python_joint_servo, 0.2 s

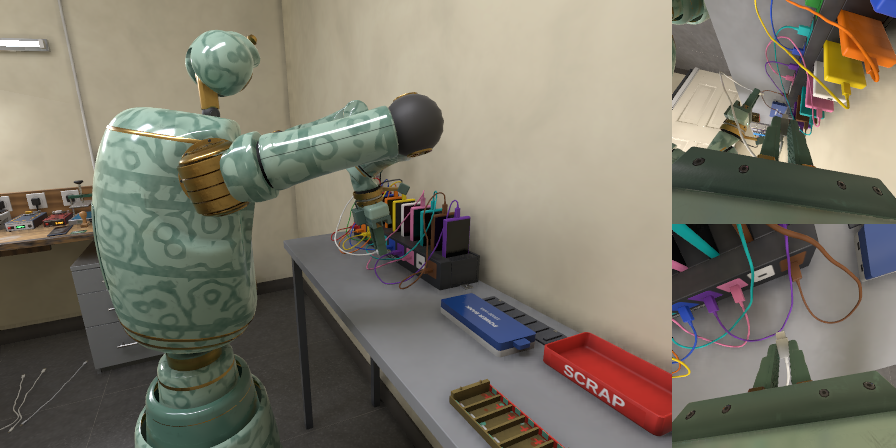R joints 117 25 -111 117 -121 87 -107, 457 -81 101, 20 -3 -98, -10 -99 1, 15. L joints 103 44 -73 90 -88 91 -70, 548 120 268, 0 -66 -75, 100 0 0, 11. Torso joints 248. Base. Camera 62 -863 406, 33 91 -26, 94 -35 -4
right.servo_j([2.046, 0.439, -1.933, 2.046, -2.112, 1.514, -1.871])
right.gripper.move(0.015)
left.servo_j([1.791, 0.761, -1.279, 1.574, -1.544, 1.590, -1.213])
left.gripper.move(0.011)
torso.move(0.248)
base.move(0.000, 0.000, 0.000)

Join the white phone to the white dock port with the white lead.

right.servo_j([1.980, 0.418, -1.965, 1.901, -2.116, 1.418, -2.019])
right.gripper.move(0.000)
left.servo_j([1.765, 0.628, -1.266, 1.312, -1.507, 1.579, -1.353])
left.gripper.move(0.000)
